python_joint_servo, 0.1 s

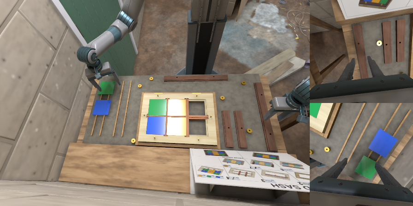R joints -5 30 27 99 31 -106 141, 381 -583 98, 1 1 -100, 35 -94 -1, 110. L joints 54 43 -84 93 -118 73 53, 562 270 92, 0 0 -100, -1 -100 0, 49. Torso joints 923. Base. Camera 880 -162 881, -44 -15 -89, -8 99 -13
right.servo_j([-0.086, 0.517, 0.464, 1.727, 0.534, -1.847, 2.458])
right.gripper.move(0.110)
left.servo_j([0.945, 0.748, -1.467, 1.626, -2.059, 1.278, 0.918])
left.gripper.move(0.049)
torso.move(0.923)
base.move(0.000, 0.000, 0.000)

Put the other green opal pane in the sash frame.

right.servo_j([-0.089, 0.501, 0.593, 1.659, 0.482, -1.837, 2.624])
